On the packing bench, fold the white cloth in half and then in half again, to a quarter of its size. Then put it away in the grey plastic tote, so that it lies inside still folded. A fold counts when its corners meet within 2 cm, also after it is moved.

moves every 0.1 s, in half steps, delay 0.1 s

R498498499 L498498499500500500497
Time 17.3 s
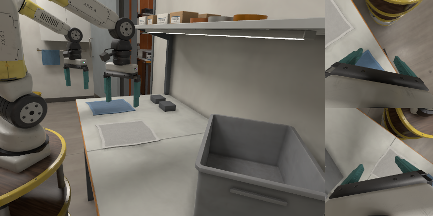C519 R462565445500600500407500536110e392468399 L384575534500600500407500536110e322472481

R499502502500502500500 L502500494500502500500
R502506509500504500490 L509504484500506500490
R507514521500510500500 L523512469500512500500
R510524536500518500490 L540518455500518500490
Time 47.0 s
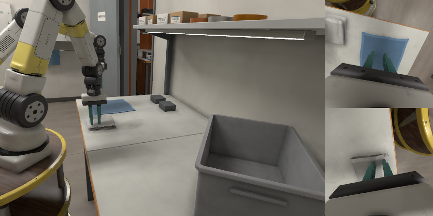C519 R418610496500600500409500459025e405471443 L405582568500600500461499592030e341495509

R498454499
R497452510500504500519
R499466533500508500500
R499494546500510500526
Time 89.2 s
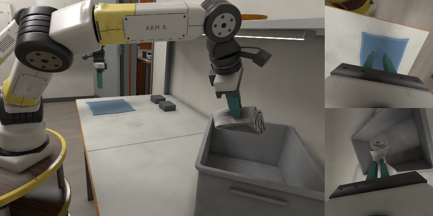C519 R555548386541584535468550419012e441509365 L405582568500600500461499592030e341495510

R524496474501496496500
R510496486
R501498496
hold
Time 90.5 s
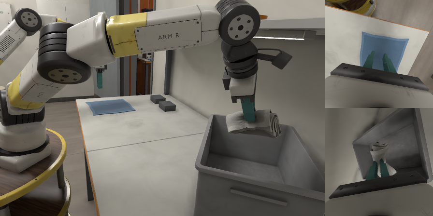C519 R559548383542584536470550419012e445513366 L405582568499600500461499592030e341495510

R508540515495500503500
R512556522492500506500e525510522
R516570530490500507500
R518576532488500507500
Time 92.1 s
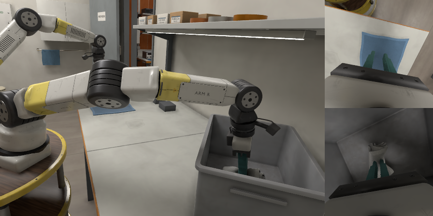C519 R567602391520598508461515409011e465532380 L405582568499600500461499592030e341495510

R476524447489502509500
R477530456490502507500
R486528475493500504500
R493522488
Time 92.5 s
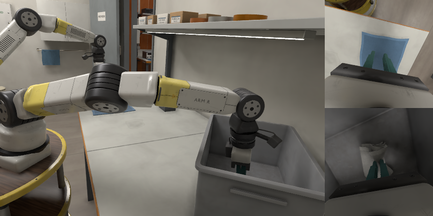C519 R562608381514599500459506409011e465534378 L405582568499600500461499592030e341495510

R496512499
hold
hold
R498500499
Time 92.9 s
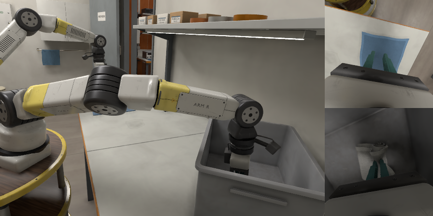C519 R562611381513599500460505409011e465534378 L405582568499600500461499592030e341495510

R498498499498500501500
R498488501488500507500
R499478502476500512500e528516554
R499472502469500512500e533524568
R498472499471500513500e532526570
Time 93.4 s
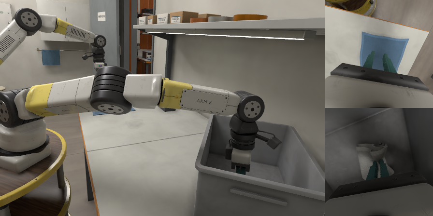C519 R562608381509599491460496409011e468536384 L405582568499600500461499592030e341495510

R496480499481500507500
hold
hold
R496498499
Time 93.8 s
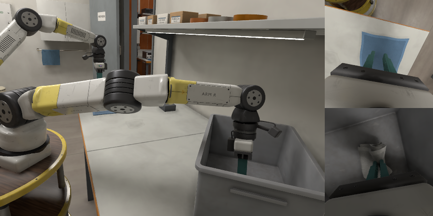C519 R562605381503597478460481410010e472538392 L405582568499600500461499592030e341495510

hold
hold
hold
R494496498
hold
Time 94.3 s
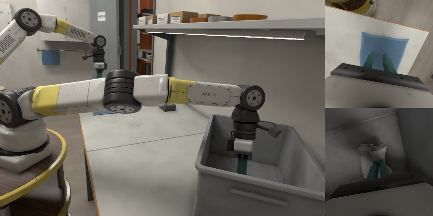C519 R562605381503597478460481410010e471538392 L405582568499600500461499592030e341495510

hold
hold
R498506506
R502514513
R504518516
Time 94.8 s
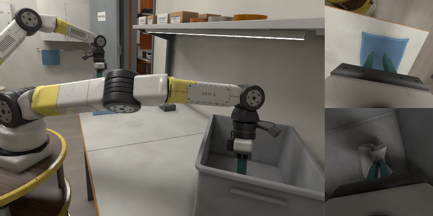C519 R562606382503598478460481410010e472539393 L405582568499600500461499592030e341495510

R502518513
R502514509
R501512504
R499508502
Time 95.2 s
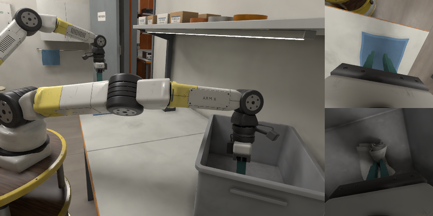C519 R564610385503597478460481410010e473542395 L405582568499600500461499592030e341495510

hold
hold
R498500506
R501500513
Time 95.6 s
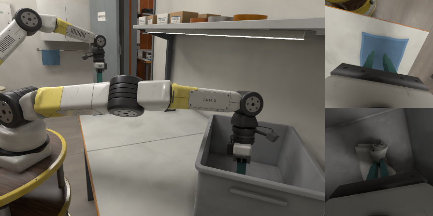C519 R564611386503597478460481410010e474543395 L405582568499600500461499592030e341495510

R502502515
R503502511
R500502506
hold
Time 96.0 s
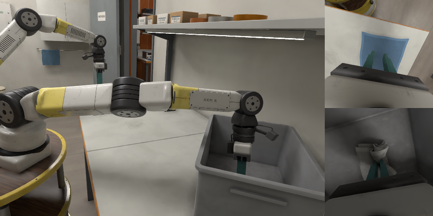C519 R565611388503597478460481410010e475544399 L405582568499600500461499592030e341495510

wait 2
R496500499500500500534
R496498499502500501500
R494498498506500500500
R495496496509500496500
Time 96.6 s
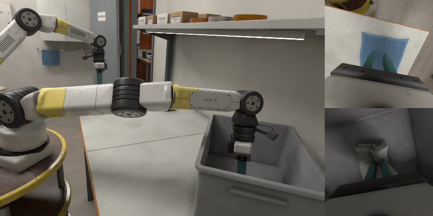C519 R565611389503598479461482410029e475545399 L405582568499600500461499592030e341495510

R495486494510500495500
R495478494510500495500
R494462492514500494500
R491448489521502492500
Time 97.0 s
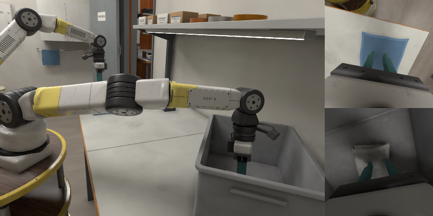C519 R565607388508599488460492409044e471539391 L405582568499600500461499592030e341495510

R488438482524502488500
R487440480522500488500
R488454484517500490500
R492472491512500495500
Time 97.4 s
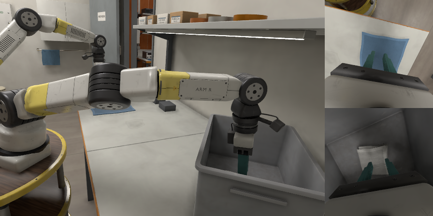C519 R563595384516599503459510409044e464531378 L405582567499600500461499592030e341495510

R495486496
hold
hold
hold
R496488499503500497503
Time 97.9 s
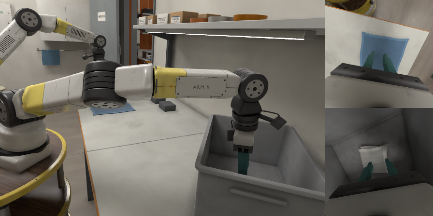C519 R563593384516598506460512409044e463531377 L405582568499600500461499592030e341495510

R494474498506500493509
R490450497512500489500
R488428497517498484518
R487412496522498481500
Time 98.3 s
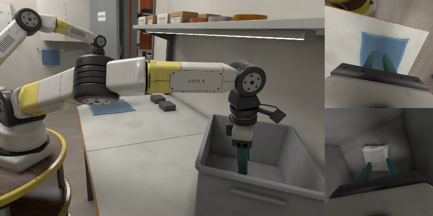C519 R561583383524596514461523411062e457525371 L405582568499600500461499592030e341495510

R484406497526498481508
R473412500527498479500
R457424504522498481500e425460443
R435442510513498489500e420452454
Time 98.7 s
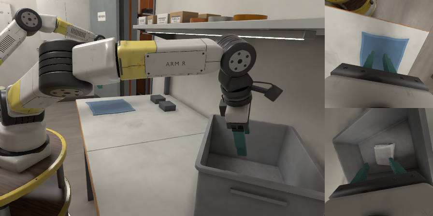C519 R556565384538587530468543416070e442517359 L405582567499600500461499592030e341495510

R416458515
R415474515
R423484513
R443490509502500501500
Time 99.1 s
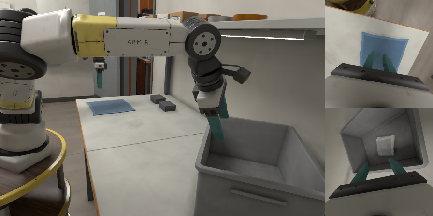C519 R539558387540586532469546417070e425507352 L405582568499600500461500592030e341495510

R465494505
R483498501
hold
hold
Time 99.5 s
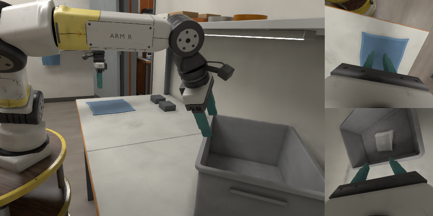C519 R534558388540586533469546417070e421505351 L405582568499600500461499592030e341495510

hold
hold
hold
hold
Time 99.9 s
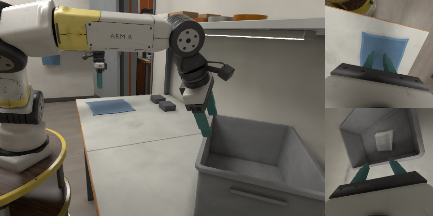C519 R534558388539586533469546417070e421505351 L405582568499600500461499592030e341495510

hold
hold
hold
hold
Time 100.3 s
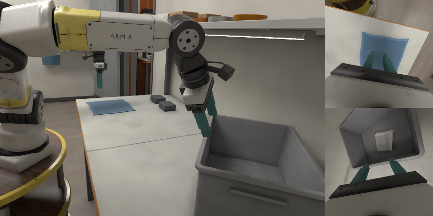C519 R534558388539586533469546417070e421505351 L405582568499600500461499592030e341495510

done
